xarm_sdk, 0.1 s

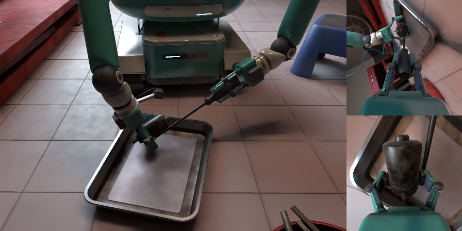R 549 -143 31, -13 37 -92, 94 34 0, 85. L 511 68 149, 31 -85 -42, 22 49 -84, 22. Camera 1184 -122 566, -81 7 -58, 9 100 0
right.set_servo_cartesian([548.6, -143.5, 30.7, 179.9, -23.1, 109.9])
right.set_gripper_position(753)
left.set_servo_cartesian([510.5, 68.0, 148.8, -116.6, 19.8, -169.6])
left.set_gripper_position(198)

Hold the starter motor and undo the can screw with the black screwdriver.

right.set_servo_cartesian([548.7, -143.7, 32.7, 179.8, -23.3, 109.9])
right.set_gripper_position(668)
left.set_servo_cartesian([509.9, 67.9, 148.8, -125.4, 43.4, -186.0])
left.set_gripper_position(4)
